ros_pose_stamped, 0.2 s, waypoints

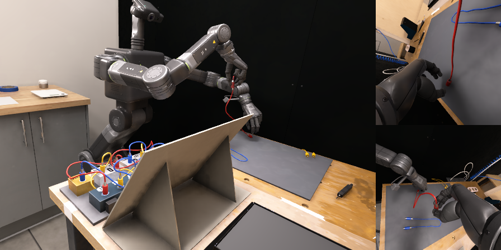R 518 37 1168, -10 13 -99, 78 62 0, 8, tips 15 35 124, 23 58 125, 6 57 125, -10 43 56, -22 41 51. L 595 234 918, 20 20 -96, -72 70 0, 34, tips 15 -22 124, 24 -71 125, 7 -72 126, -10 -40 66, -22 -39 60. Base. Camera 818 -945 1292, -43 84 -32, 87 48 8
right_pose: {position: {x: 0.5182, y: 0.0369, z: 1.1681}, orientation: {x: -0.432, y: -0.898, z: -0.038, w: 0.074}}
right_gripper: {position: 0.0077}
right_thumb: {thumb_x: 0.0155, thumb_y: 0.0350, thumb_z: 0.1239}
right_index: {index_x: 0.0230, index_y: 0.0585, index_z: 0.1246}
right_middle: {middle_x: 0.0061, middle_y: 0.0568, middle_z: 0.1248}
right_ring: {ring_x: -0.0100, ring_y: 0.0430, ring_z: 0.0557}
right_little: {little_x: -0.0218, little_y: 0.0415, little_z: 0.0511}
left_pose: {position: {x: 0.5950, y: 0.2338, z: 0.9179}, orientation: {x: -0.384, y: 0.912, z: 0.056, w: 0.131}}
left_gripper: {position: 0.0339}
left_thumb: {thumb_x: 0.0151, thumb_y: -0.0223, thumb_z: 0.1241}
left_index: {index_x: 0.0239, index_y: -0.0709, index_z: 0.1254}
left_middle: {middle_x: 0.0066, middle_y: -0.0715, middle_z: 0.1256}
left_ring: {ring_x: -0.0099, ring_y: -0.0402, ring_z: 0.0661}
left_little: {little_x: -0.0216, little_y: -0.0393, little_z: 0.0596}
base: {forward: 0.0000, left: 0.0000, turn_left: 0.000}

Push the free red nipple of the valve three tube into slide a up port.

right_gripper: {position: 0.0000}
right_thumb: {thumb_x: 0.0145, thumb_y: 0.0420, thumb_z: 0.1219}
right_index: {index_x: 0.0222, index_y: 0.0541, index_z: 0.1231}
right_middle: {middle_x: 0.0059, middle_y: 0.0527, middle_z: 0.1226}
right_ring: {ring_x: -0.0101, ring_y: 0.0428, ring_z: 0.0556}
right_little: {little_x: -0.0212, little_y: 0.0407, little_z: 0.0519}
left_pose: {position: {x: 0.5890, y: 0.2282, z: 0.8899}, orientation: {x: -0.385, y: 0.912, z: 0.055, w: 0.131}}
left_gripper: {position: 0.0273}
left_thumb: {thumb_x: 0.0152, thumb_y: -0.0268, thumb_z: 0.1241}
left_index: {index_x: 0.0239, index_y: -0.0675, index_z: 0.1254}
left_middle: {middle_x: 0.0066, middle_y: -0.0685, middle_z: 0.1246}
left_ring: {ring_x: -0.0099, ring_y: -0.0402, ring_z: 0.0659}
left_little: {little_x: -0.0214, little_y: -0.0394, little_z: 0.0596}
base: {forward: 0.0001, left: -0.0001, turn_left: -0.001}
